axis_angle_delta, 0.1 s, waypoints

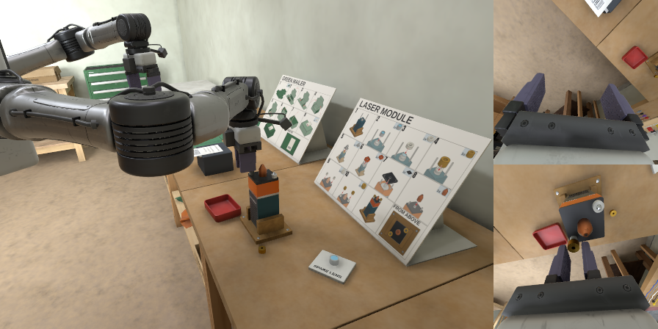R 412 -495 181, 0 0 -100, -55 -84 0, 22. L 441 -81 330, 0 0 -100, 0 -100 0, 94. Base. Camera -128 -963 495, 69 60 -40, 63 -77 -6

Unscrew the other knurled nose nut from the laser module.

right position: 0.3 0.4 0.0; rotation: 0.00 0.00 -1.00 17.8; gripper: 2.2
left position: 0.0 0.0 0.0
base: 0.0 0.0 -0.1
